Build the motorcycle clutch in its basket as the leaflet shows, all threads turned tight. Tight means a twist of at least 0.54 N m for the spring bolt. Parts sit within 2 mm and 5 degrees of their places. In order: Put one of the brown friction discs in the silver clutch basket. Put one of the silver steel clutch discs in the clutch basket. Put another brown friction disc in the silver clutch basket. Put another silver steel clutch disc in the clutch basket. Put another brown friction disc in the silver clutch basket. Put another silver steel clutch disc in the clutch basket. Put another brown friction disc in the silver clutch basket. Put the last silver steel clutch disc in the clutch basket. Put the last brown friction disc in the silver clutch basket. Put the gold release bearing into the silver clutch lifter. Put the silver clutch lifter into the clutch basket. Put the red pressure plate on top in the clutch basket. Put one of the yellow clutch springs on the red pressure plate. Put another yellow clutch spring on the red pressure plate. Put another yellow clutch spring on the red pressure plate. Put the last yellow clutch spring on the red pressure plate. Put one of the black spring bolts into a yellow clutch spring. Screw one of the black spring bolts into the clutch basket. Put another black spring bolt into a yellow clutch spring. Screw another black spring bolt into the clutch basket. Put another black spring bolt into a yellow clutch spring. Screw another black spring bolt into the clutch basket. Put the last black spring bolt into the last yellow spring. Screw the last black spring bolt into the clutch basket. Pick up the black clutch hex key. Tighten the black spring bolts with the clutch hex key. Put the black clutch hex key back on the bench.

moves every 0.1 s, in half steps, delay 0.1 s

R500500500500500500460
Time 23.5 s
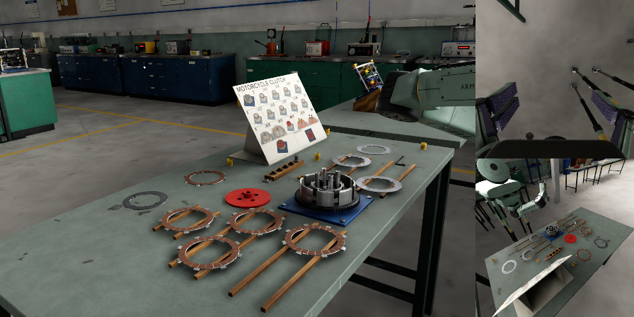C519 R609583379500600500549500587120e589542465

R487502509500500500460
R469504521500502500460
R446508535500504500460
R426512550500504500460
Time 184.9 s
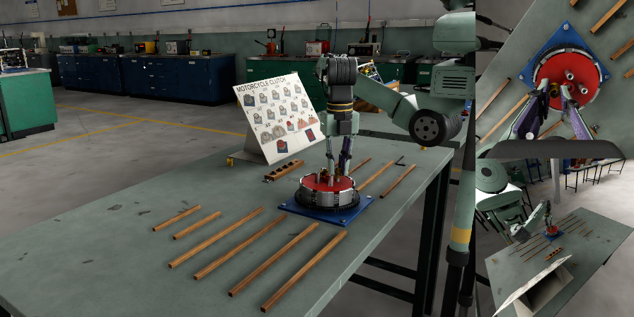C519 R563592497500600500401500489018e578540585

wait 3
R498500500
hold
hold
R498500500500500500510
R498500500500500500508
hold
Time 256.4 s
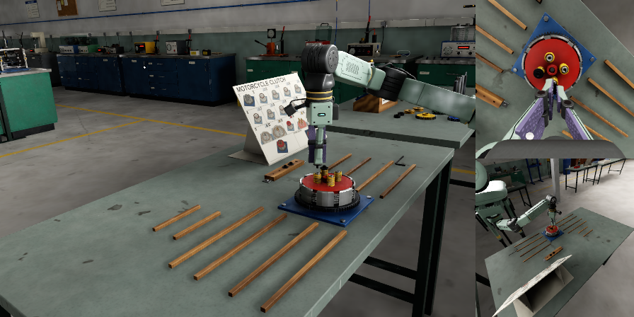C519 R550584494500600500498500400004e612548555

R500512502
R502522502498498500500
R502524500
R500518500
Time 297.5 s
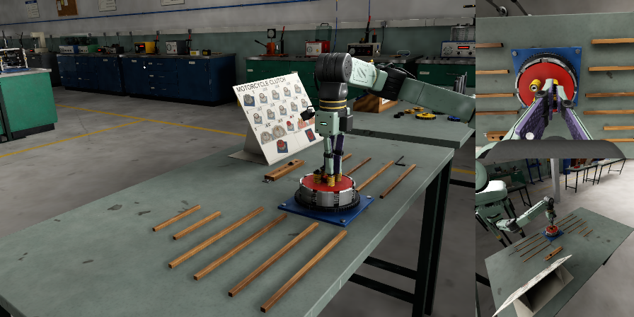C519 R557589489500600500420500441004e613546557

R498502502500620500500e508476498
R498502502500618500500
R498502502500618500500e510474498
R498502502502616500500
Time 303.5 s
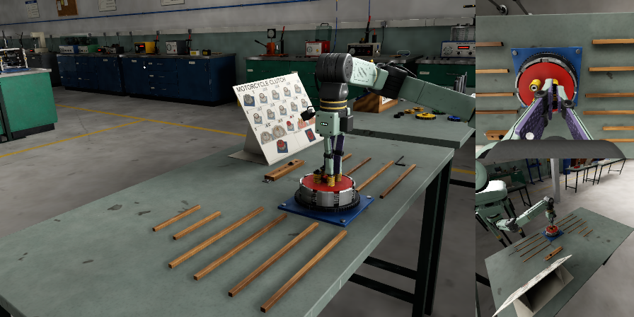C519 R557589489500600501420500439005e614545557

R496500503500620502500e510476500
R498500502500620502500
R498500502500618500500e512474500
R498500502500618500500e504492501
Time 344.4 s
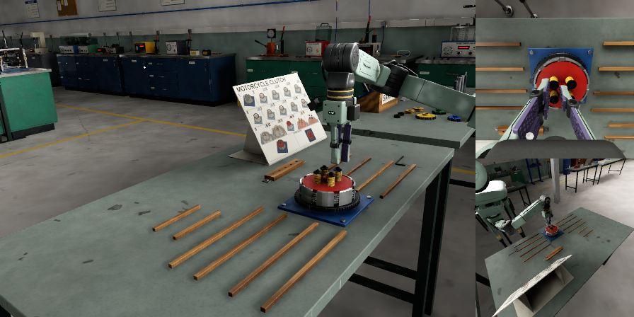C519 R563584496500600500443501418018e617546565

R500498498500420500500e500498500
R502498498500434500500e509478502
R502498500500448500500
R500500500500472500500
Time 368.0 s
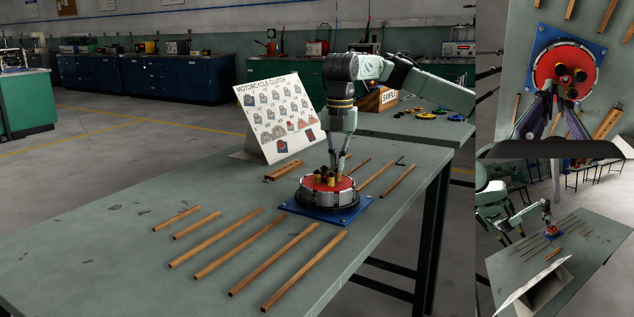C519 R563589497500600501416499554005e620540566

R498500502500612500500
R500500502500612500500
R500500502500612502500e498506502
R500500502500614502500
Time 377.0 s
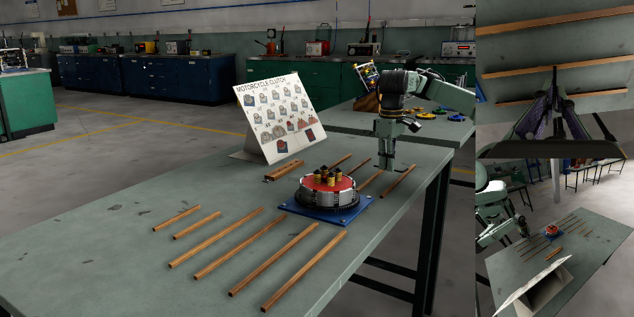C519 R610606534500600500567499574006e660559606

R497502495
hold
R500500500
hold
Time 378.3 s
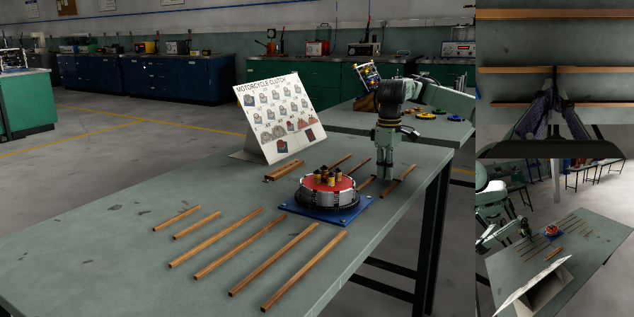C519 R609612533501600500563500578006e660562606

hold
hold
hold
hold
R500500500502500500500
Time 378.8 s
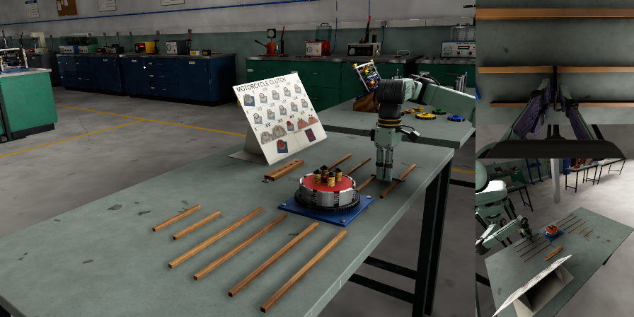C519 R609612533501600500563500578016e660562606

R500502500509500494500e482478489
R498504500516500489500
R498504498518500486500
R500504498516500487500e464460473
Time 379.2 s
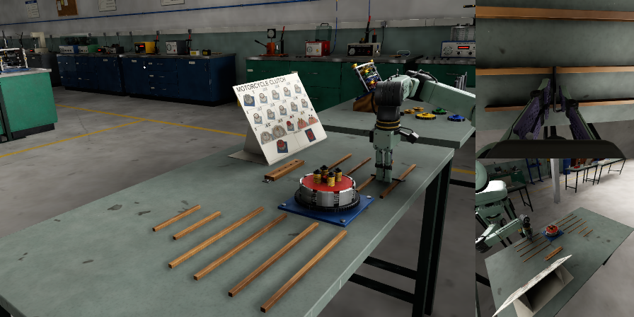C519 R608612533506600508562490578016e656558604

R500502500511500492500
hold
hold
R500500500498500500484
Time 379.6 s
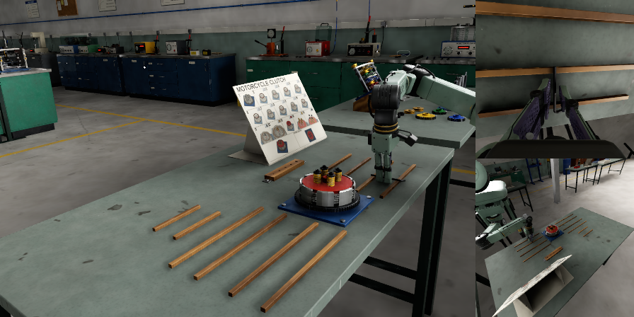C519 R608613533511598514562482577016e650553600

hold
R500500500500500500500
hold
hold
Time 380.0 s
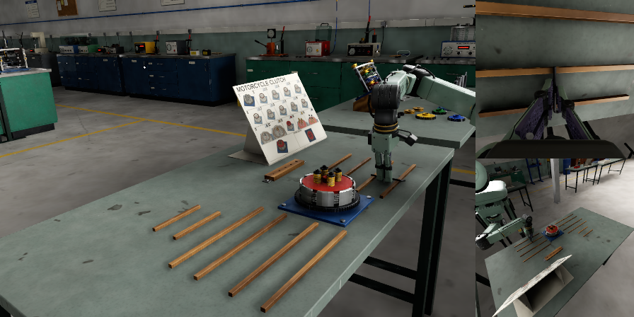C519 R608613533511598513562482577005e651553600

hold
hold
hold
hold
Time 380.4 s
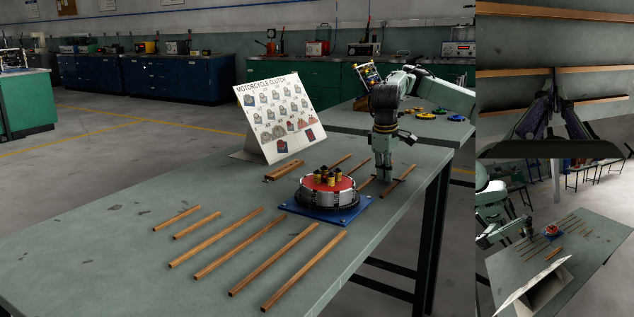C519 R608613533511598513562482577004e651553600

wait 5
R502500500
hold
hold
hold
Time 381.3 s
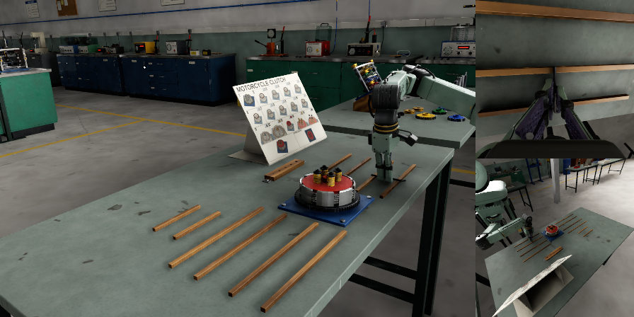C519 R609613533511598513562482577004e651553600

R500478500
R500454500
R500436500e507464493
R500424500e508458490
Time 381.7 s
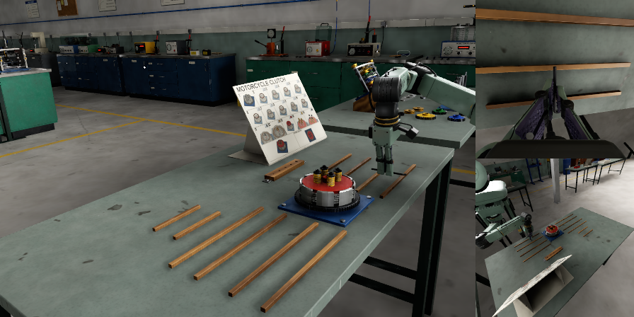C519 R609606533511598513562483577004e651551600

R500420500
R499418504498500500500
R496422519491500506500
R493428534484500511500
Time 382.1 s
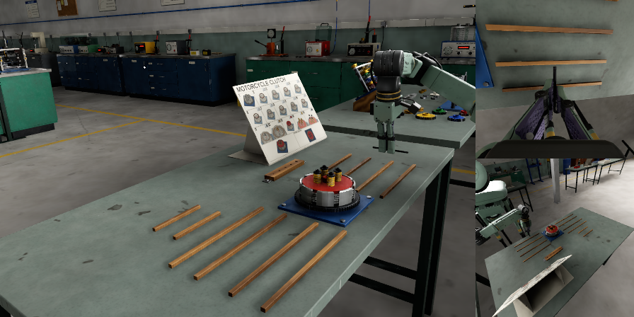C519 R608588533510599512562485577004e654543598

R494450540484500513500e562496524
R493470534486500513500e565486519
R496486519491500508500e541490510
hold
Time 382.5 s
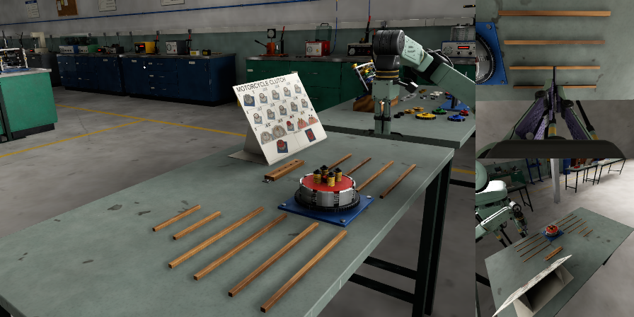C519 R607578541501600500563499578004e666542603

hold
hold
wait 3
R498500498
R490504490496498503500
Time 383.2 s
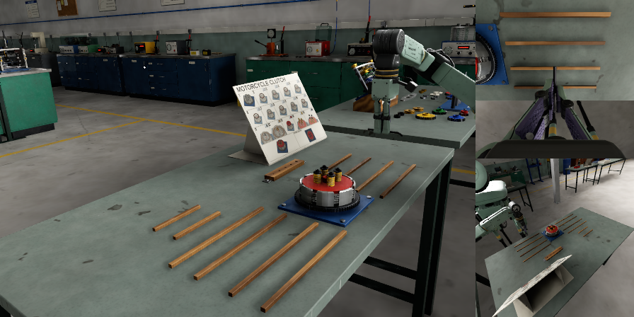C519 R607578541500600500563500578004e667542603

R474508475491496506500e491498498
R457512460484492511500e489494494
R439512443477490517500e482498493
R425510434470488522500e480504494
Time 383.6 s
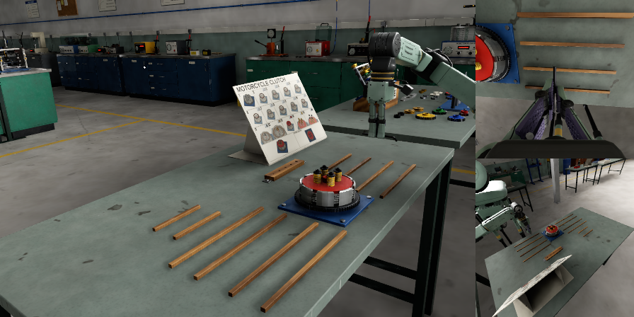C519 R600580534495599491559510580004e665541602

R411506426462488526500e479510496
R400502422457488529500e475518499
R397496427453490532500e476526501
R390492431450494533500e474536501
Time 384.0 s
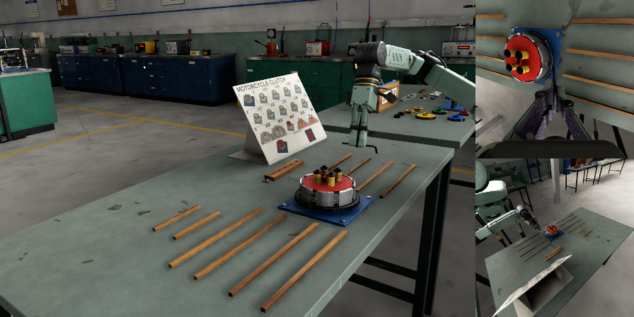C519 R580582518479591463547542578004e659542601

R388488441449498531500e469542500
R387486456453502530500e467544499
R396486468457506527500e469540496
R410488480464508524500e473536495
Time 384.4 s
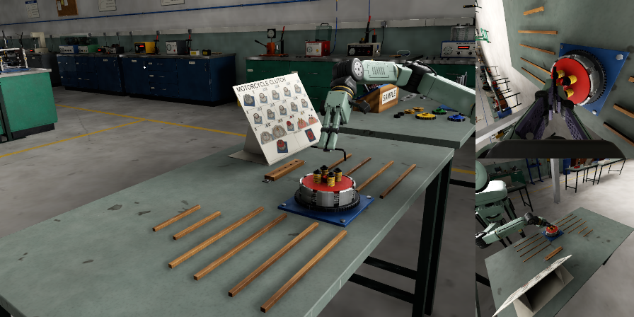C519 R556579506463566435534575557004e651550600

R428490488473510518500e478526494
R448494494482508514500e485518495
R471498500491506508500
R490498500496502503500
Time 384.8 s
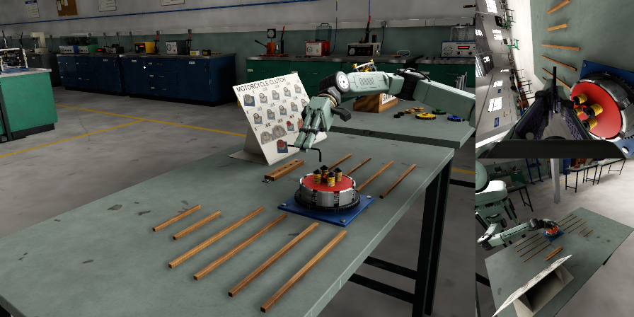C519 R542578504453549427527587542004e646556598

hold
hold
R500510500
R500516500498502500500
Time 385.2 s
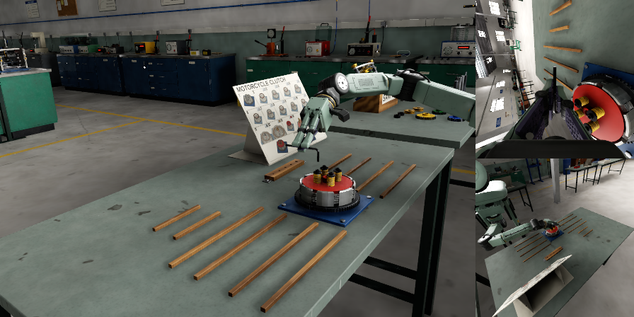C519 R541578504452549427527587541004e646557598

R500512500
hold
R502500500
hold
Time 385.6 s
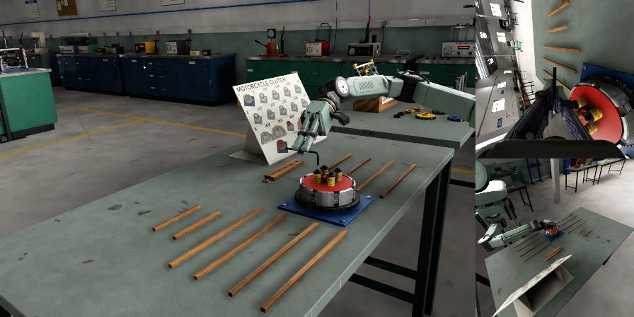C519 R541580504451548427527588540004e646558599

hold
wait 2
R498510500498498500500
R498518500498498502500
R498518500498498502500
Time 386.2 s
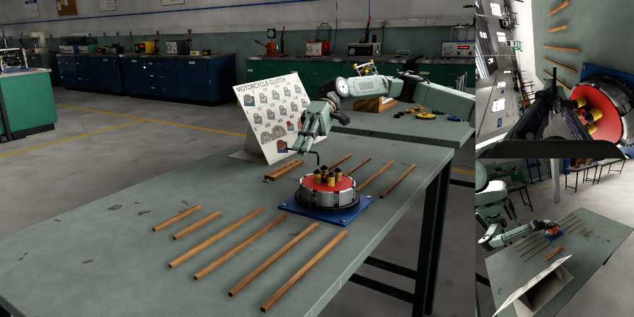C519 R541581504452548427527588540004e646559599

R500512500
R500510500
R500508500
R500506500
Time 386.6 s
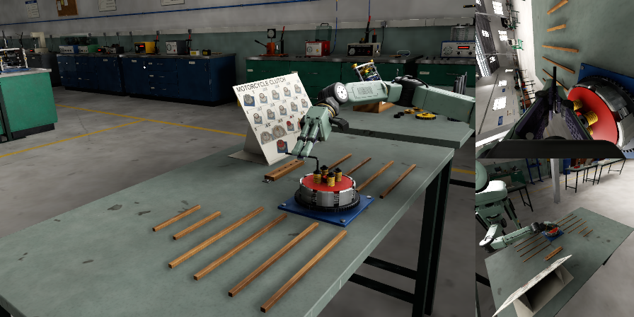C519 R541584504452546426525589539004e646563599

R500502500
hold
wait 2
R503502504500510500500
R507502505500518500500e525442503
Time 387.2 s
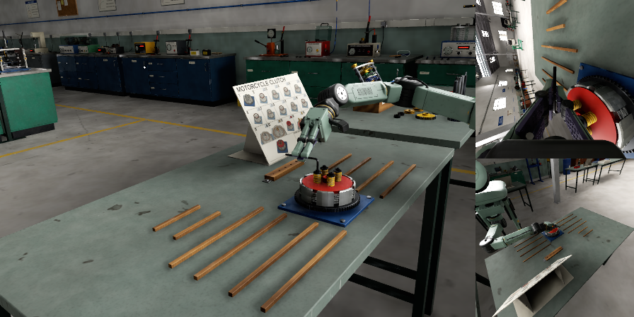C519 R541584504450546427527589538004e647561600

R507502507502520500500
R507502505504520499500
R507502505504518499500
R507502505502514498500e515440485
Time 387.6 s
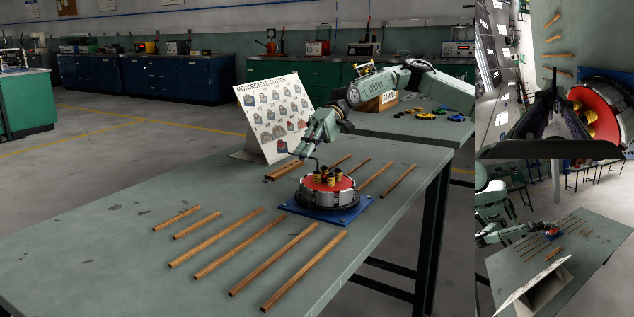C519 R543584505439546436532589534004e652544598

R505502505502514498500e512442481
R507502505502514498500e513432473
R507502505504516497500e514428467
R509502504502514498500e513434465
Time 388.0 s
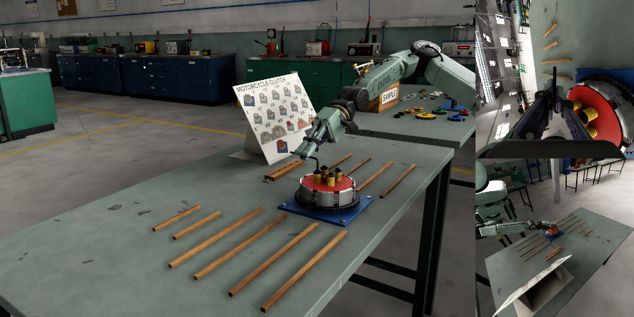C519 R544584506433547443536588531004e655530593

R511504504502514498500e512462479
R511504504502514498500e508494500
R511504504500514498500e503534526
R511504504498514500500e501556536
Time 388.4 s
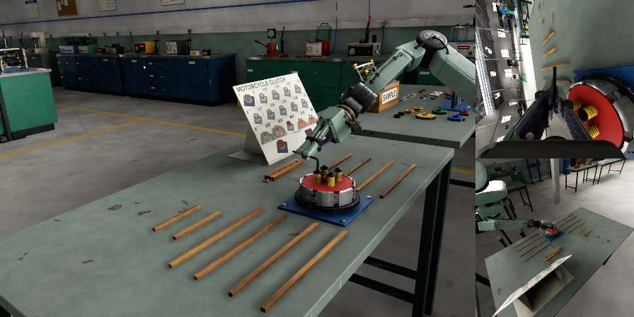C519 R545584506428548449539588528004e656527591

R511502504498516500500e499564535
R511502506498514500500e497556527
R509500504500508500500e501532516
Re503510505
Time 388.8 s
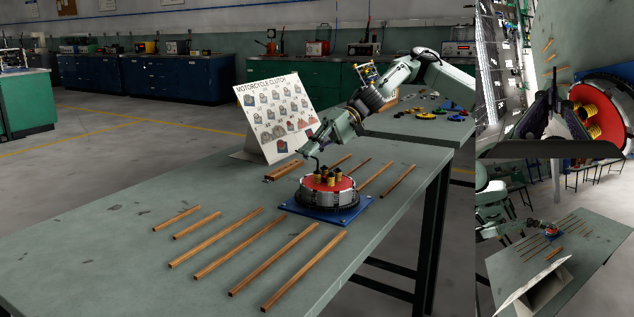C519 R546584507423546456540589523004e655541598

R507500505500502498500
hold
hold
R502502502500494498500e502498502
R498502500502486498500e502494500
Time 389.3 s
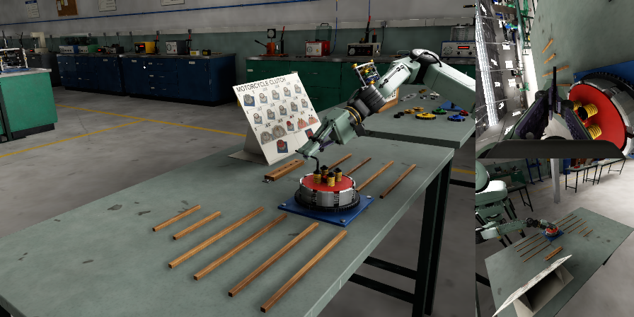C519 R546584507423546456540589523004e655541598

R496502499502480498500e502492498
R493500497500480500500e500496498
R493494497500486502500e498506500
R498486498502490502500
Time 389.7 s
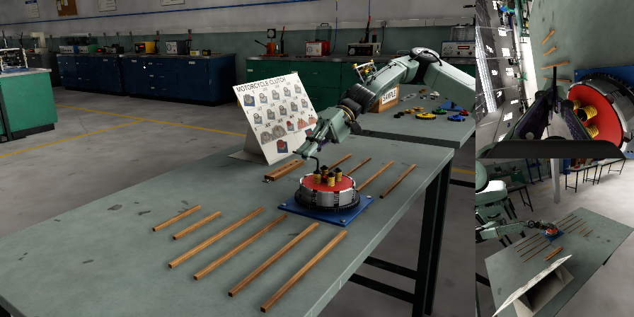C519 R545584506430547446537588528004e655540598

R506482499500488500500e502542518
R518484498500482500500
R528490498500474500500
R536494497500468500500
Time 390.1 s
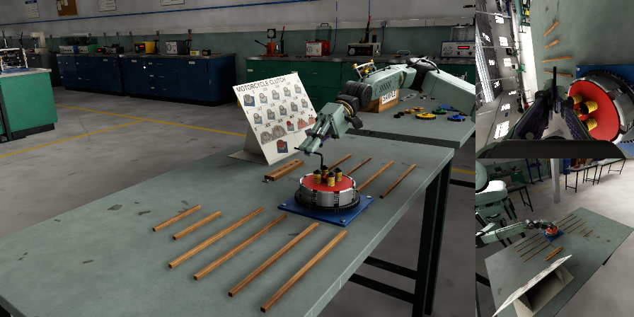C519 R548581506438547437533588534004e656553603

R536498497500468500500
R530498498498472500500
R516498499498482500500
hold
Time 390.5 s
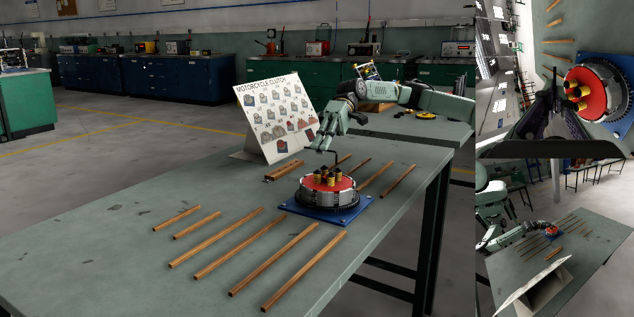C519 R554580506451546427526589539004e655567605

R502500498
hold
hold
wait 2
R500512500504502497500e500482498
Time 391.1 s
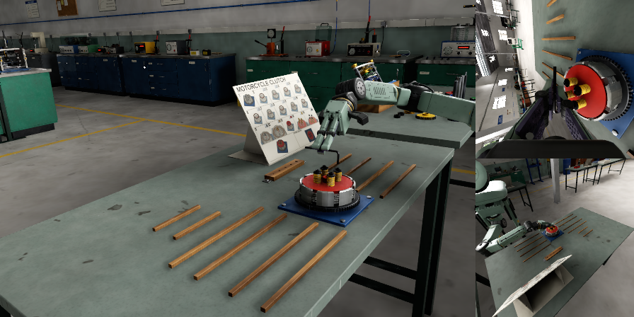C519 R555580505452547426525588539004e655569605

R500520500507502494500
R500518500505502497500
R500512500
R500508500
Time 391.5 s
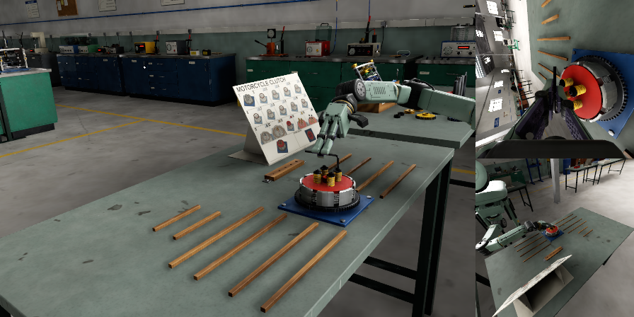C519 R555584505452550428528586542004e655566605

hold
hold
hold
hold
R502502502502510500500
